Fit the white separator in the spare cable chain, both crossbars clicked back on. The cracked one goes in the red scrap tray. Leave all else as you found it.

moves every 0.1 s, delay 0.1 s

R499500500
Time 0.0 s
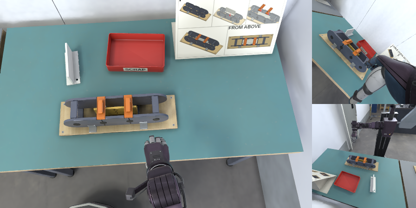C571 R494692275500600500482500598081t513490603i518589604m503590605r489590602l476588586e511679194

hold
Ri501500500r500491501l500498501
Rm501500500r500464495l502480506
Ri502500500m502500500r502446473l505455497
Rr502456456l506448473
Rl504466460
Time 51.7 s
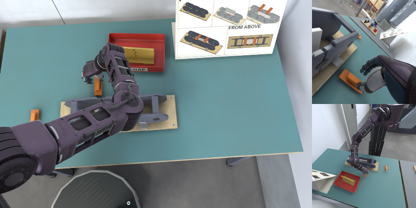C571 R436737358499600500400499493026t512520605i520558606m505558605r492534556l482533550e474667303

hold
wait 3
R500500499
hold
hold
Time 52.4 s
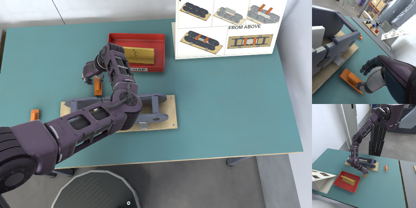C571 R436737357500600500400500492026t512520605i520558606m505558605r492534556l482533550e474667303

hold
R499507499
R499514498t501506500i500493500m500495500
R499517498
R499513498i500493500m500495500
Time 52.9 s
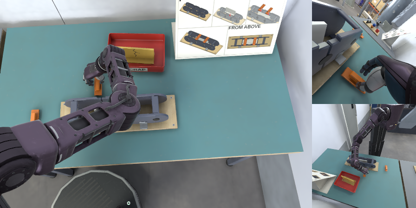C571 R436741357499600500400499492018t513524605i520553606m505555605r492534556l482533550e471669303

R499507499t500505500i500493500m500495500
R499503499t500500499i500496500m500495500
Ri500498499m500495500
Rt500503499i500495498m500499499
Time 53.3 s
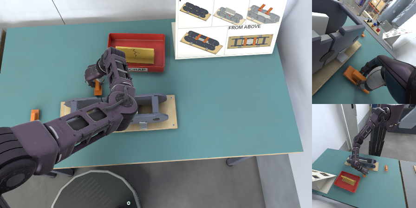C571 R436743357499600500400500492014t513524604i520550606m505550606r492534556l482533550e470670303

Rt501512497i499493498m500497498r500500499l500500499
Rt502520495i498490497m500495497r500500497l500500498
R499497499t502523492i497488496m500492496l501500498
R499493499l501500498
R499486500i498487495r500500498l501501498
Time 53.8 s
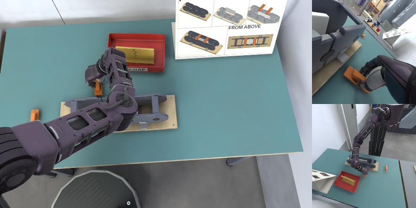C571 R436743357500600500400500492011t512526604i520549606m506550605r492534553l482533548e471670303

R500480500t503520493m499491496r500500498
R501471498r500500498l500500498
R502462496
R506452493r500500498l500500498
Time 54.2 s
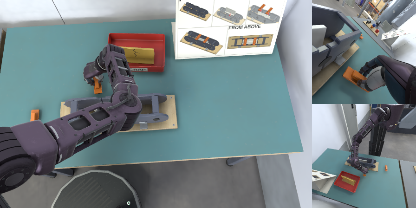C571 R436736357500600500400500492011t512526604i521549606m506550605r492534551l483533546e474667303

R510447490
R516446484
R522450479t504521493r500501498l500501499
R530460472
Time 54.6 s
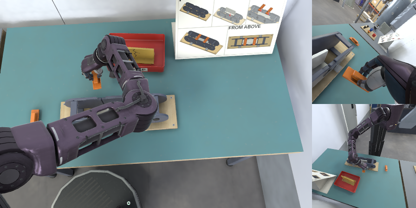C571 R441715353500600501400500493011t512526604i521548606m506550605r492534549l482533544e488654296

R536471467
R541485463
R543496462
R541508463e511495461
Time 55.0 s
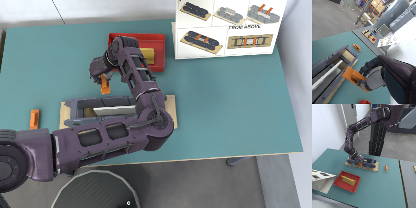C571 R455705341500600501400500493011t512526605i521549606m506550605r492535548l482534544e495652280

R536515467t505521492r500501499l500501499e510489469
R529519474499501499500e507491478
R522520480e502499485
R513519488e499505491
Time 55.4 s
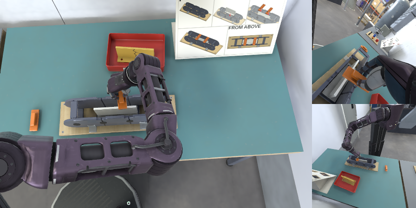C571 R468711329500600500400500493011t513526605i521549606m506550605r492535547l482535543e498649270

R506517493e497507497
R501511498e498505501
hold
hold
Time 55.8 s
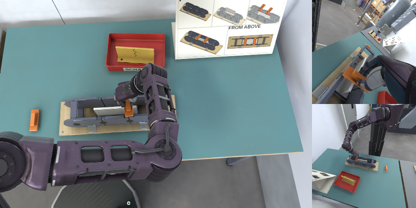C571 R471716327500600500400500493011t513526605i521549606m506550605r492536547l482535543e497651269

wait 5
R498499500
hold
hold
R498500500
hold
R497502500500504500500t505521492i496487495r500501500
R497504500500507500500
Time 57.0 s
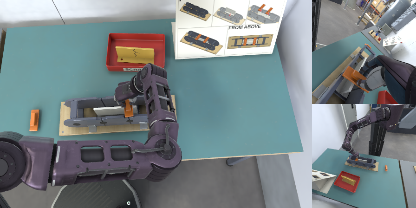C571 R471717327500600500400500495011t513526605i521549606m506550605r492536547l482535543e497651269

R498504500500507500500
R500503501
R499502502
R497502502
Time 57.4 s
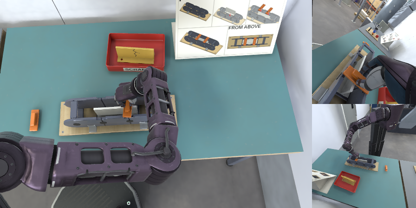C571 R471718327500600500400500501011t515526605i520549606m506549605r492536547l482535543e497652268

R495501501
R495501498
R497501496
R500501496
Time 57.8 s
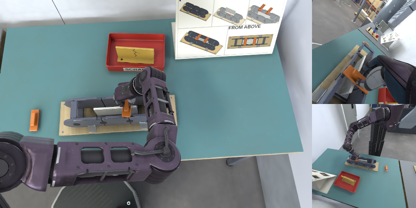C571 R469718327500600500400500501011t515526605i520549606m506549605r492536547l482535543e497652268

R502501499t502521492m499493497
R503502501
R501502503
R498502503
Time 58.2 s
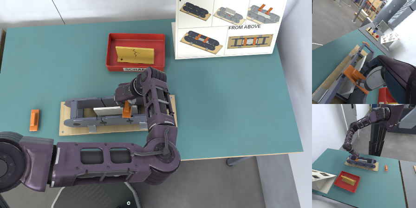C571 R470718327500600500400500501011t515526605i520550606m505549605r492536547l482535543e497652267

R496503502
R496503499
R498503497
R500504496
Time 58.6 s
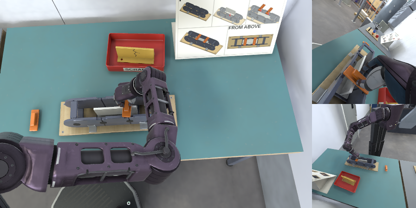C571 R470718327500600500400500501011t514526605i520549606m505549605r492536547l482535543e497653268

R501506498
R500509500
R500512500
R500515500t501521492i498487495m499492496
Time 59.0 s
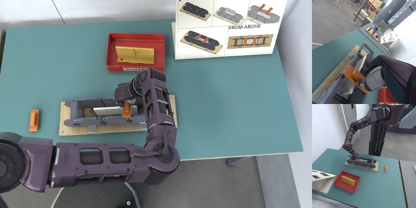C571 R470718327500600500400500501011t514526605i520549606m505549605r492536547l482535543e496653268

R501517500
R501518500
hold
R502516500
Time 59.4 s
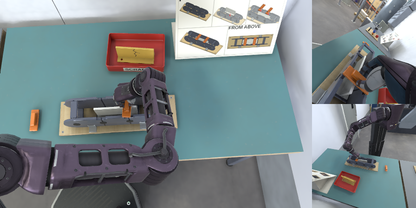C571 R469719327500600500400500501011t514524604i520548606m504548604r492536547l482535543e496653269

R502510500
R502504500
R502503500
hold
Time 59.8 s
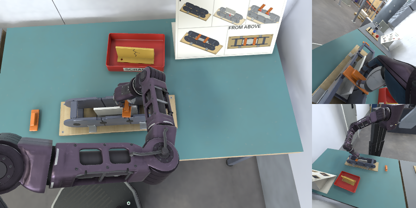C571 R470718327500600500400500501011t514525604i521548606m504548604r492536547l482535543e496653268

R500503499
hold
hold
R500499499500497500500
R499496499500494500500
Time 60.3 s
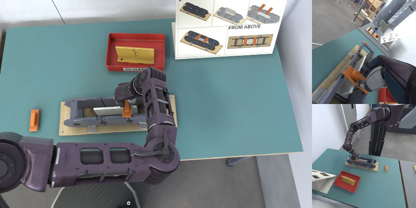C571 R470718327500600500400500501011t513525604i521548606m504549604r492536547l482535543e496653268

R499494500501493500500
R498493500501494500500
R498495499
R498497499500498500500t504521493
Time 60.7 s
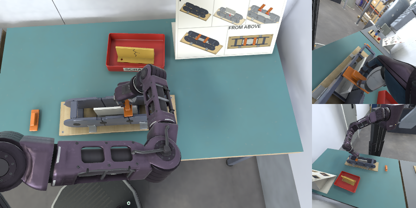C571 R470717327499600501400500493011t512525604i521548606m504549605r492536547l482535543e497652269

hold
hold
hold
R498503500499503500500
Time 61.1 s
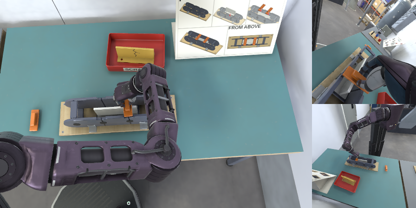C571 R470716327499600501400499492011t513525605i521548606m504549605r492536547l482535543e497652269

R498505500499505500500
R500506500499505499500
R501504500
R500503501
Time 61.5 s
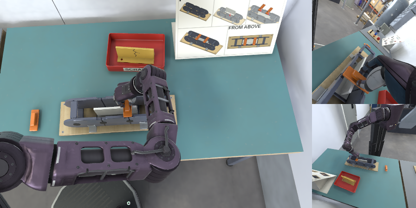C571 R470718327500600500400500497011t513525605i521548606m504549605r492536547l482535543e497652268

R497502502
R495501501e500499503
R494500498e501498501
R497500496
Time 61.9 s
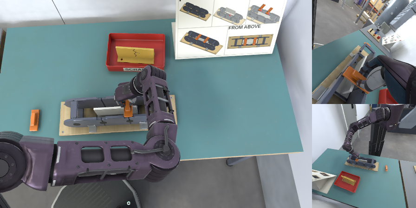C571 R470719327500600500400500497011t513525605i521548606m504549605r492536547l482535543e497652269

R499500496t505522492
R500500498
R501500501
R500501503
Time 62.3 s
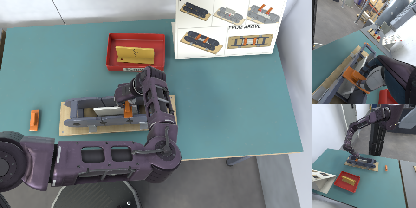C571 R470719326500600500400500497011t513525605i521548606m504549604r492536547l482535543e497652268

R497501503
R495501501
R495501498
R497501496
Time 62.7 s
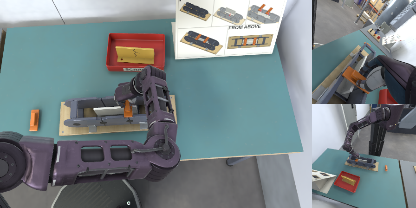C571 R470719327500600500400500497011t514525605i521548606m504549604r492536547l482535543e496652269

R498501496
R499503498
R499506500
R498508501
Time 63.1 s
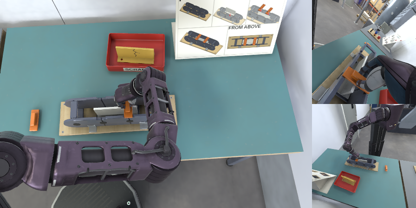C571 R470720326500600500400500497011t513525605i521547606m504548604r492536547l482535543e497653268

R498509500
R498511500
R499511500t502523492i497490496m500494497
hold
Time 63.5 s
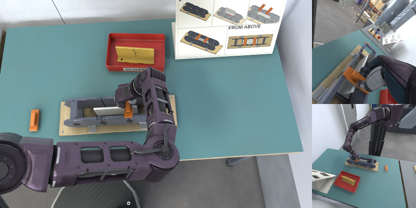C571 R470720327500600500400500497011t513524605i521547605m504548604r492536547l482535543e496653270

R499509500
R499503500
R499497500
R498495500
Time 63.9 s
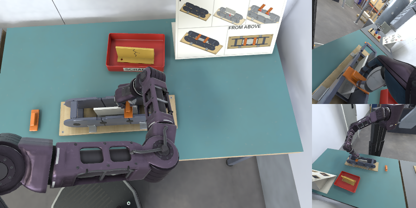C571 R470720327500600500400500497011t512524605i520547605m505548604r492536547l482535543e496653269

hold
hold
hold
R497498500t501511497i499494498m500496498
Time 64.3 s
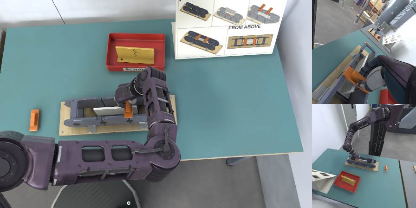C571 R470720327500600500400500497011t513525605i520548606m505549605r492536547l482535543e496653269

Rt501500500i501500500m500499500
Rt500498500i500502500m500502500
Rt500497500i500505500m500505500
R499498499500500500500t500494499i499512499m500509500r500500501l500500501
R499497500i499510499r500500503l501498502
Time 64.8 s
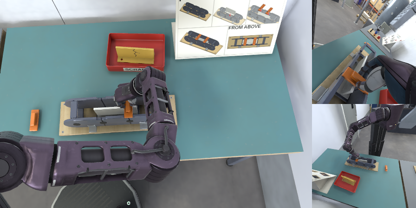C571 R470720327500600500400500497018t513520605i521551606m505552605r492536547l482535543e496653269

R499490500t500498500i499506500r500499504l500499503
R496483500t500502500r500498506l501498504
R488480499l500499504
R477481498
